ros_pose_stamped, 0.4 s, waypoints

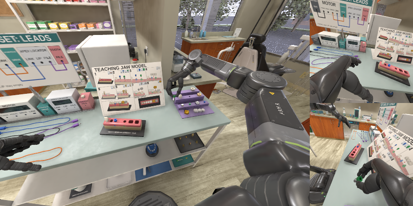R 486 -300 163, -44 19 -88, 39 92 0, 12, tips 15 33 124, 23 59 125, 6 61 125, -10 43 57, -22 42 52. L 356 266 172, 18 -68 -71, -97 -26 0, 96, tips 15 12 123, 21 -106 124, 4 -106 125, -13 -107 122, -28 -104 102. Base. Head -21 39. Camera 90 -30 512, 70 -27 -66, -35 -94 1
right_pose: {position: {x: 0.4864, y: -0.3003, z: 0.1628}, orientation: {x: -0.192, y: -0.950, z: -0.049, w: 0.241}}
right_gripper: {position: 0.0124}
right_thumb: {thumb_x: 0.0148, thumb_y: 0.0328, thumb_z: 0.1241}
right_index: {index_x: 0.0235, index_y: 0.0594, index_z: 0.1251}
right_middle: {middle_x: 0.0061, middle_y: 0.0610, middle_z: 0.1251}
right_ring: {ring_x: -0.0097, ring_y: 0.0429, ring_z: 0.0568}
right_little: {little_x: -0.0220, little_y: 0.0418, little_z: 0.0517}
left_pose: {position: {x: 0.3560, y: 0.2657, z: 0.1724}, orientation: {x: 0.733, y: -0.562, z: 0.304, w: 0.233}}
left_gripper: {position: 0.0960}
left_thumb: {thumb_x: 0.0150, thumb_y: 0.0120, thumb_z: 0.1231}
left_index: {index_x: 0.0211, index_y: -0.1057, index_z: 0.1242}
left_middle: {middle_x: 0.0040, middle_y: -0.1062, middle_z: 0.1253}
left_ring: {ring_x: -0.0126, ring_y: -0.1069, ring_z: 0.1216}
left_little: {little_x: -0.0282, little_y: -0.1044, little_z: 0.1022}
base: {forward: 0.0000, left: 0.0000, turn_left: 0.000}
head: {pan: -0.359, tilt: 0.688}

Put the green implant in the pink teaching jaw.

right_pose: {position: {x: 0.4721, y: -0.2003, z: 0.1632}, orientation: {x: -0.057, y: -0.972, z: -0.016, w: 0.229}}
right_gripper: {position: 0.0000}
right_thumb: {thumb_x: 0.0158, thumb_y: 0.0370, thumb_z: 0.1231}
right_index: {index_x: 0.0235, index_y: 0.0584, index_z: 0.1251}
right_middle: {middle_x: 0.0062, middle_y: 0.0589, middle_z: 0.1241}
right_ring: {ring_x: -0.0096, ring_y: 0.0413, ring_z: 0.0595}
right_little: {little_x: -0.0209, little_y: 0.0406, little_z: 0.0541}
left_pose: {position: {x: 0.3556, y: 0.2656, z: 0.1726}, orientation: {x: 0.736, y: -0.559, z: 0.304, w: 0.232}}
base: {forward: 0.0000, left: -0.0002, turn_left: 0.000}
